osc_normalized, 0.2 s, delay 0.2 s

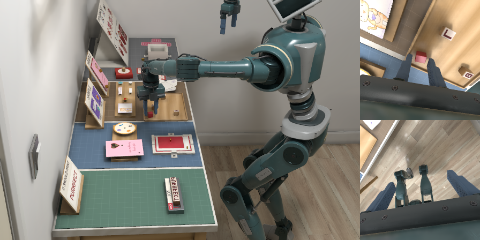R 382 -153 303, 0 0 -100, 0 -100 0, 110. L 512 307 33, 0 0 -100, -65 -76 0, 33. Base. Camera -454 1845 1069, 41 -76 -51, -87 -49 4

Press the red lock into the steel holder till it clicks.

[0.000, 0.000, 0.000, 0.000, 0.000, 0.000, -1.00, 0.000, 0.000, 0.000, 0.000, 0.000, 0.000, 0.77, 0.000, 0.000, 0.000]
